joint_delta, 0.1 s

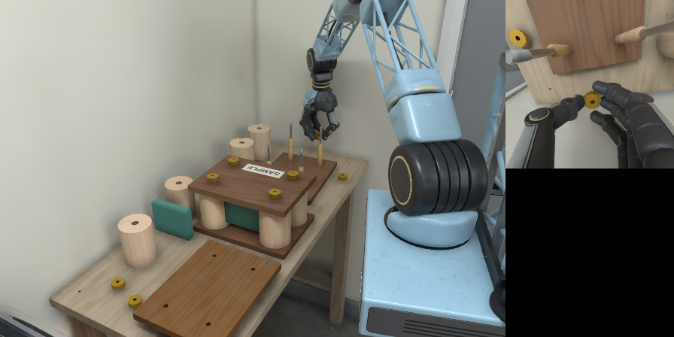R joints 69 47 2 85 -6 44 -38, 348 -731 98, -2 -9 -100, 91 -42 2, 24, tips 0 -20 175, 30 13 175, 0 27 179, -30 12 175. Torso joints 503. Base. Camera 197 785 754, 23 -85 -47, -97 -25 -3

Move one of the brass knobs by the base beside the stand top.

R501463502489505551495485t500507498i500501500m500484496r500501501 B500500500
